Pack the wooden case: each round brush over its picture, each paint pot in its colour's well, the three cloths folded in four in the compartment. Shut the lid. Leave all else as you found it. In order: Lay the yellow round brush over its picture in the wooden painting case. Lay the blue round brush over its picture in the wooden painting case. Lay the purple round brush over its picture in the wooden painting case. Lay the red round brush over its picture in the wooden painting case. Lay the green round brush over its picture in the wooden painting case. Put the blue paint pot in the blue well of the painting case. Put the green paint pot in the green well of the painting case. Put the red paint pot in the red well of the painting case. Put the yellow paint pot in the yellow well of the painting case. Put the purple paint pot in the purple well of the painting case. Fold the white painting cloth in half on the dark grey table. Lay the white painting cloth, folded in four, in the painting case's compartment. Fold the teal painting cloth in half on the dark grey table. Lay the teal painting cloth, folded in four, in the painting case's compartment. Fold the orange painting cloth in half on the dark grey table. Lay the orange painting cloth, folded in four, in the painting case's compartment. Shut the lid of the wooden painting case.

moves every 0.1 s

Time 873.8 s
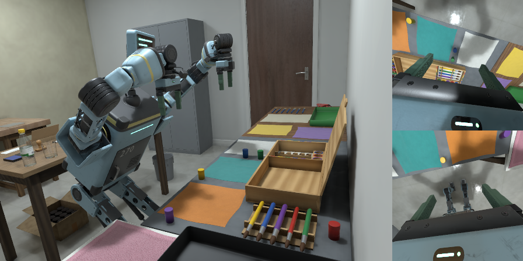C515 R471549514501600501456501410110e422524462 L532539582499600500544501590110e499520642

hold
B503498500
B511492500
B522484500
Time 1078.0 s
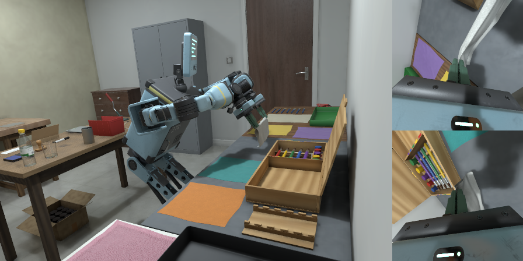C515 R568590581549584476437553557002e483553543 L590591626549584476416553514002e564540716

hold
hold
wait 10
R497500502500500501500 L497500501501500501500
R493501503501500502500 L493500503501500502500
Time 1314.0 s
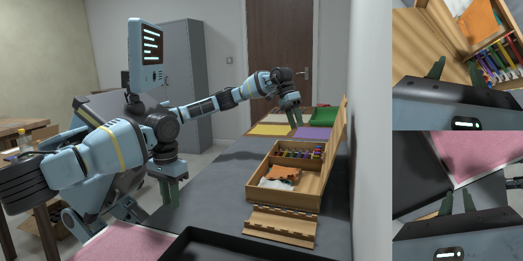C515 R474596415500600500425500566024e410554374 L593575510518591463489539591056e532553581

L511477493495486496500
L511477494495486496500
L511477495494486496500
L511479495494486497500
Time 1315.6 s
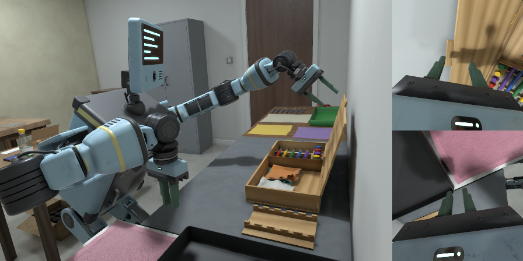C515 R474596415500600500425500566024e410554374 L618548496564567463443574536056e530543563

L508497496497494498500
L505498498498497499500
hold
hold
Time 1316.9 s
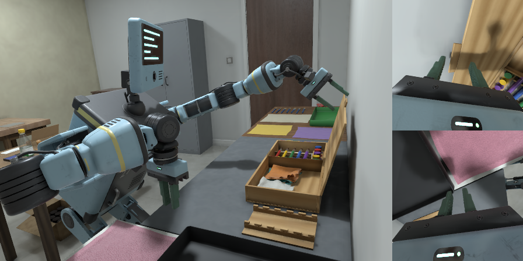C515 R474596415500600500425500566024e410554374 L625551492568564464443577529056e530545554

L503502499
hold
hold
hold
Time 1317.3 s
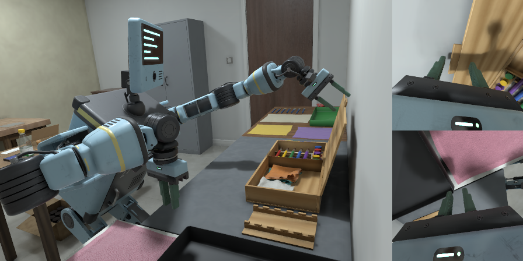C515 R474596415500600500425500566024e410554374 L626552492568564464443577529056e529545552

hold
L501501500
L502502500
L502503499
L502503499501499500500
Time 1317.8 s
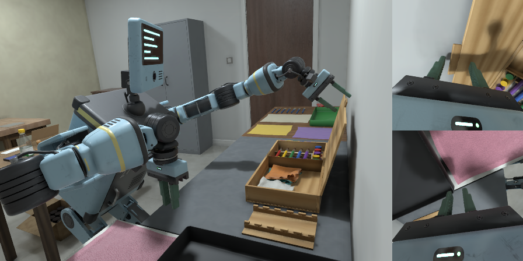C515 R474596415500600500425500566024e410554374 L627553492568564464443577529056e529545551

L502502499
L502502499
L502502499
L501503500
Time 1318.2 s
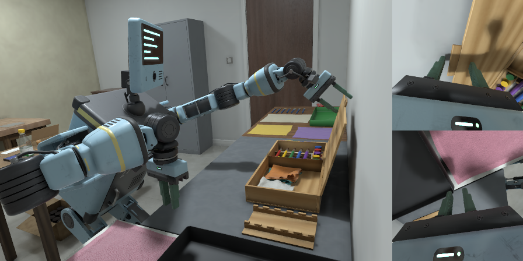C515 R474596415500600500425500566024e410554374 L628554491568564465443577529056e529545549

L501503500
L501503500
L500503499
L500503500
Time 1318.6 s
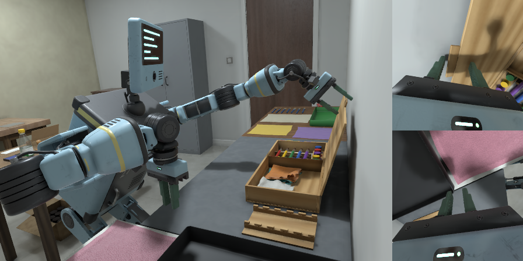C515 R474596415500600500425500566024e410554374 L628555491568564465443577529056e529546549

L501503501
L500503500
L500503500
L500503500
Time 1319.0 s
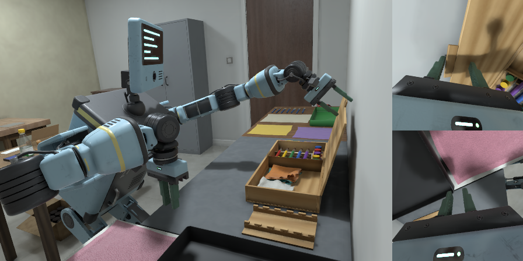C515 R474596415500600500425500566024e410554374 L628557491568564465443577529056e530547550

L500504500
L500504500
L500500500
hold
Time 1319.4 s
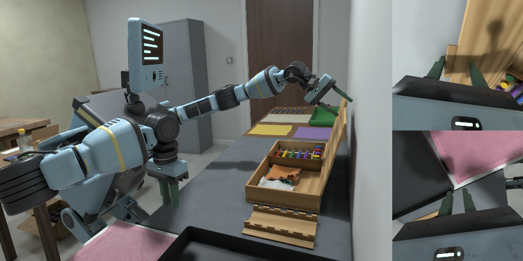C515 R474596415500600500425500566024e410554374 L628557491569564465443577529057e530547551

hold
hold
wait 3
L498499501
L496499502
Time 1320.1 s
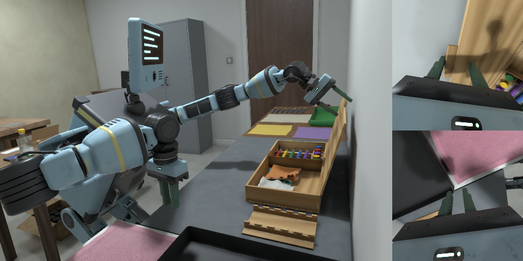C515 R474596415500600500425500566024e410554374 L628557491568564465443577529057e530547551

L495499503
L494499503
L495499503
L495499503
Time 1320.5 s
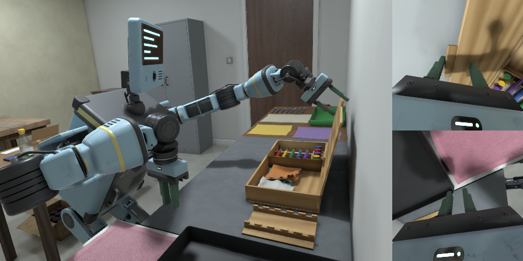C515 R474596415500600500425500566024e410554374 L626556492569564465443577529057e531547556

L495499503
L495499503
L495499502
L495499502
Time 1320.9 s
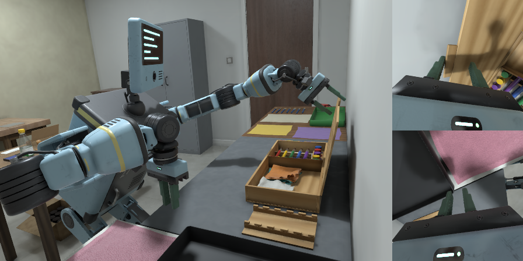C515 R474596415500600500425500566024e410554374 L623556494569564466443577529057e531547560

L495499502
L495499502
L495499503
L495500502
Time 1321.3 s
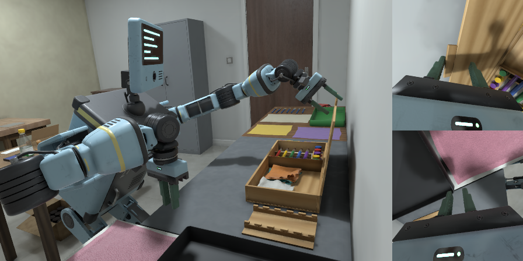C515 R474596415500600500425500566024e410554374 L621555495568564465443577529057e531547564

L495500502
L495500502
L497500501
hold
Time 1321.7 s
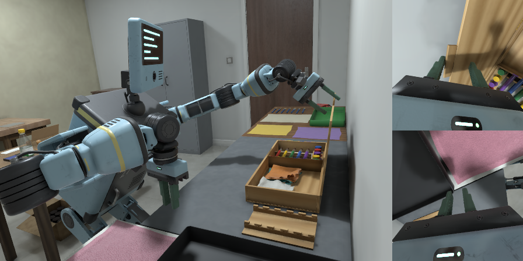C515 R474596415500600500425500566024e410554374 L619555496568564465443577529057e532547566

hold
L499500501
L498500501
L496500502
L495500503500501500500
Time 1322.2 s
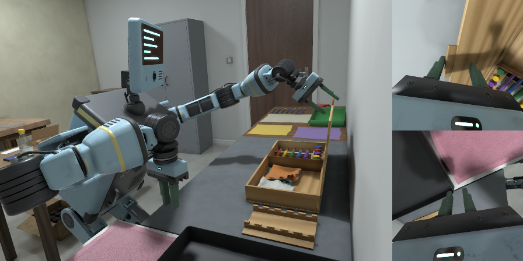C515 R474596415500600500425500566024e410554374 L618555496568564465443577529057e532547568

L493500504
L491500505
L489500505500500501500
L487500506
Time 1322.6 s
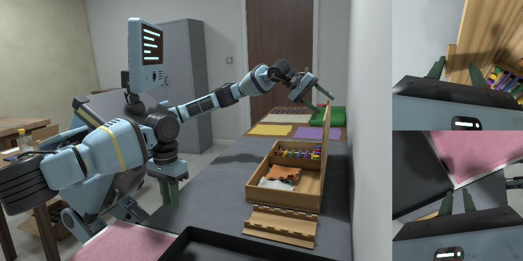C515 R474596415500600500425500566024e410554374 L615555498568564465443577530057e531547573

L485500507
L484501508
L482501508
L481502509
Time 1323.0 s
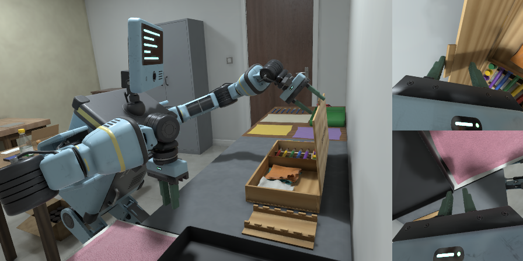C515 R474596415500600500425500566024e410554374 L607555502568565465443576530056e531548581

L481503509
L482503509
L482504508
L482505508
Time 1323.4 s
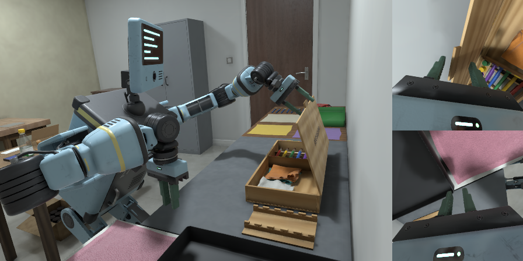C515 R474596415500600500425500566024e410554374 L599556506568565465443576530056e529549589

L482506509
L482506509
L482507508
L482508508
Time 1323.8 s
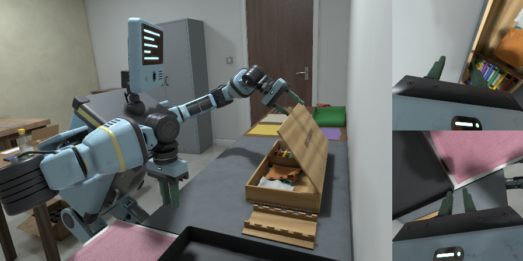C515 R474596415500600500425500566024e410554374 L591559510568565465443576530057e527551596

L483509508e493501516
L484509508499500500500
L483509507
L483511507
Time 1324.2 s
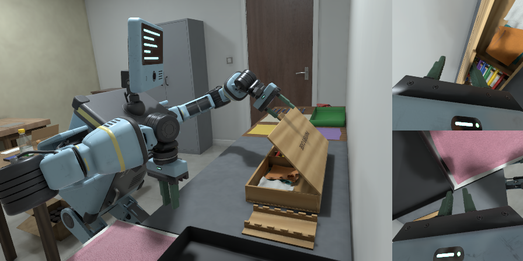C515 R474596415500600500425500566024e410554374 L584563514568564465443577529057e525553603

L484511507
L485511508
L485512507
L485513507
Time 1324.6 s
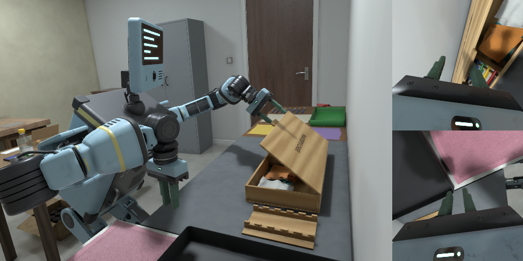C515 R474596415500600500425500566024e410554374 L577569518568564465443577529057e522556609

L487514506
L488516505
L490518505
L491518504
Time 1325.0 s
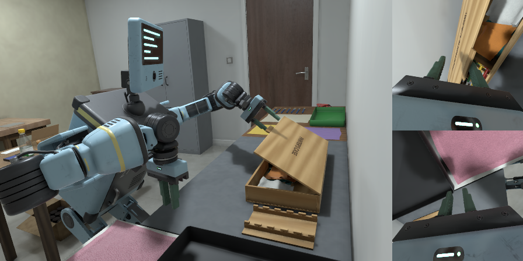C515 R474596415500600500425500566024e410554374 L572576520568564465443577529057e520559613

L492519504
L492520503
L493519503
L493519503
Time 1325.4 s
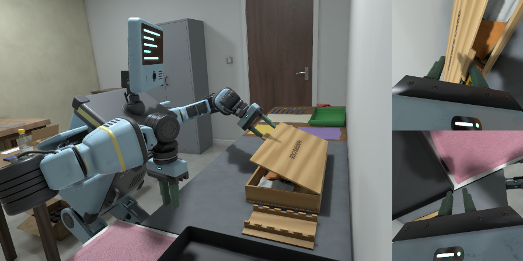C515 R474596415500600500425500566024e410554374 L568584522568565465442576529057e518562616

L494519503
L495519503e496503506
L495519502
L496517501
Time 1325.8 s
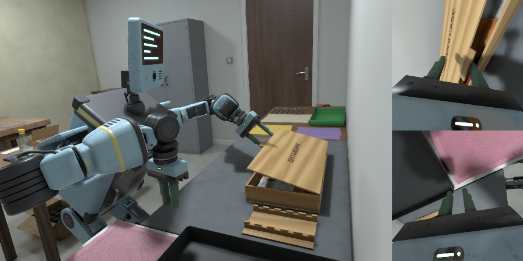C515 R474596415500600500425500566024e410554374 L566593523568564465443576529057e517564619

L497514501
L498510501
L499507501
L500504501
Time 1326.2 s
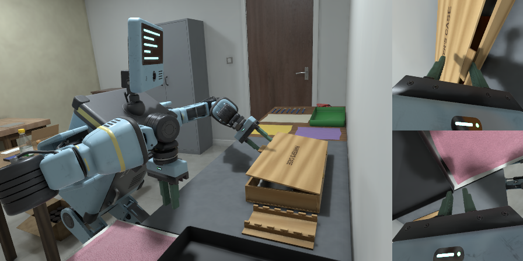C515 R474596415500600500425500566024e410554374 L565598524568565465442576529057e516566620

L500502500
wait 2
L500499500
hold
L500500500
L500501500
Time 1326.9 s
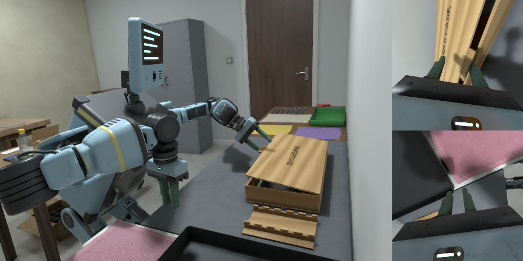C515 R474596415500600500425500566024e410554374 L565598524568565465442576529057e516567620

L500504500500501499500
L500506499
L500507500
L500506500
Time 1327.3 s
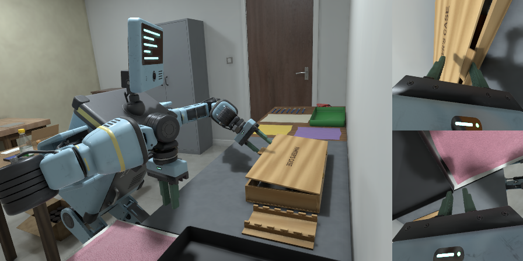C515 R474596415500600500425500566024e410554374 L565601524568564464443577530057e516568620

L500506500
L500506500
L500507500
L500507500
